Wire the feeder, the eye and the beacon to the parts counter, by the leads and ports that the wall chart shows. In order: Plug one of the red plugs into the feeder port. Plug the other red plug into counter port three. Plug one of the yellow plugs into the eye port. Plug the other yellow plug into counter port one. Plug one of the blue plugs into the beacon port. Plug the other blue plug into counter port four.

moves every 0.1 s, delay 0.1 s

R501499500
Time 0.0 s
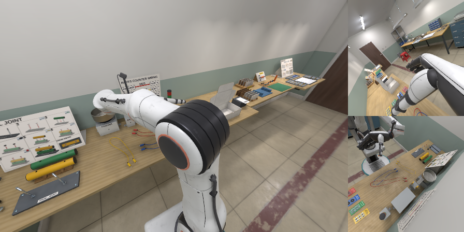C537 R496576390547536581587497450136t521485675i530648677m506649678r482650673l460647646e511535287

Ri499500500m500498500
Ri497500500m500473498r500485502l500497502
R501500499i494500500m501437479r501441491l502469509
Ri493500499m502423446r502417458l509424494
Rm503446440r503431425l510415454
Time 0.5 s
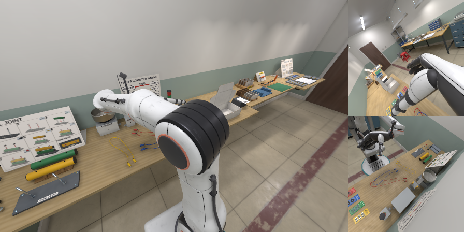C537 R496576390547536581587497450118t521485675i525648677m506599665r483606670l462625654e511535287

Rm502478458r502470435l506447436
Rm501496484l501487453
Rm500499491r501500492l500501479
Ri500501500m500500493r501500498
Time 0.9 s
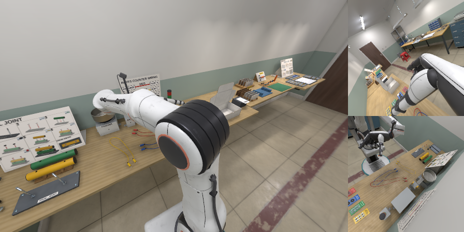C537 R496576390547536581587497450097t521484675i522643678m509562611r485557596l469555591e511535287

Rt500506501i500496500m500500495l501501495
R501501500t500511501i500490500r500500499
Rt500513501i500488500
Rt500513500i500489500
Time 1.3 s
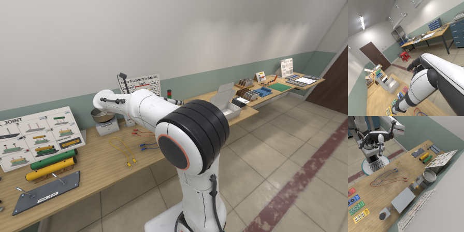C537 R496576390547536580587497450084t522493676i522635678m509562605r486557594l470556585e511535287

Rt500512500i500488500
Rt500512500i500488500
Rt500513500i500489500
Rt500512500i500488494
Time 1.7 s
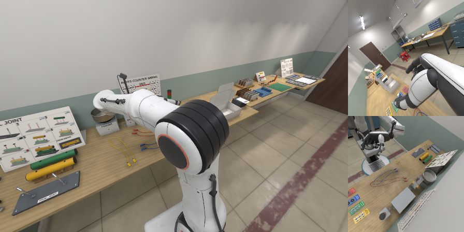C537 R496576390547536581587497450064t522507677i522621678m509562605r486557594l470556585e511535287

Rt500510499i500488488
R502499499t500509494i501488481
Rt500510486i501490485
Rt501508483i502490491
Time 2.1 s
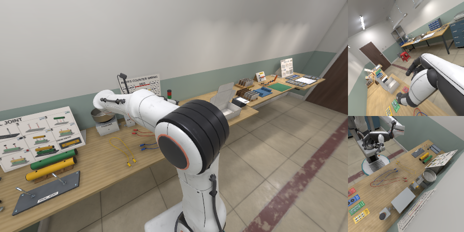C537 R497576390547536581587497450037t522523673i523602661m509562605r486557594l470556585e511535287

Rt500503491i502490497
Rt501506491i501494499
Rt501510495i500495500 B500501500
Rt502510495i500496500 B503509502
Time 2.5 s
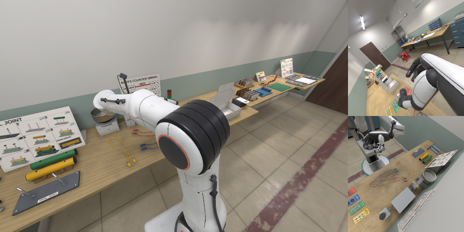C537 R497576390547536581587497450023t523532657i525592656m509562605r486557594l470556585e511535287

Rt501508499 B507522505
Rt501504500 B511537508
B514547511
Rt500502500 B516553512
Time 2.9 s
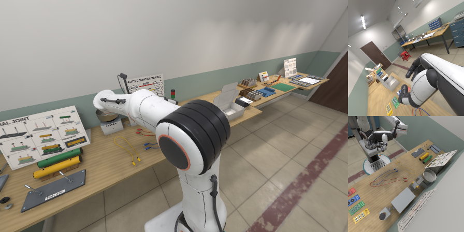C537 R496576390547536581587497451013t524541655i525589656m509562605r486557594l470556585e511535286

Rt500503500 B517554512
Rt500500499i500498499r500500499 B516550511
Rt500505497i501493497m500500497r500501496l501500497 B513542510
Rt500501499i500499499m500500501r500500499l501500500 B509529507
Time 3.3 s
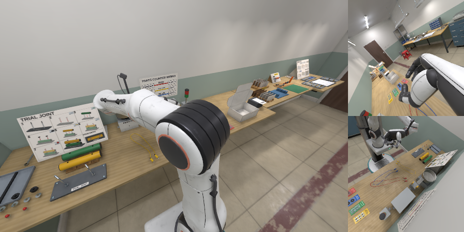C537 R497576390547536580587497450010t524544654i525588656m509562605r486557594l470556584e510535286

Rt501505499i501496499m500500498r500500498l500500498 B504515504
Rt500499502i499503502m500501502r500500502l500500502
hold
hold
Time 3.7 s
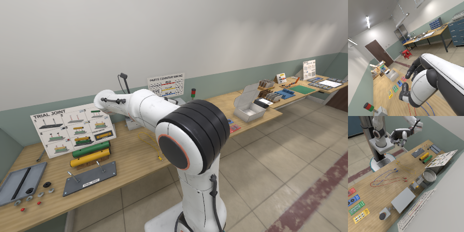C537 R497576390548536580587497450006t525547654i525587656m509562604r486557593l470556584e512535287

Rm500500501
hold
hold
hold
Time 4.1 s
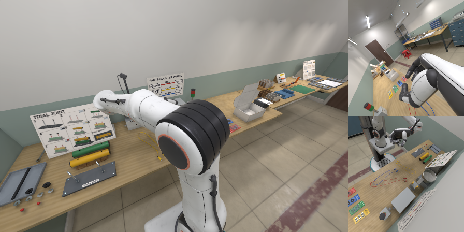C537 R497576390547536581587497450009t524545655i525589657m509562605r486557594l470556585e511535287

R501501500499498498500
R501502500498496497500
R501503501497494495500
R501504501495492494500
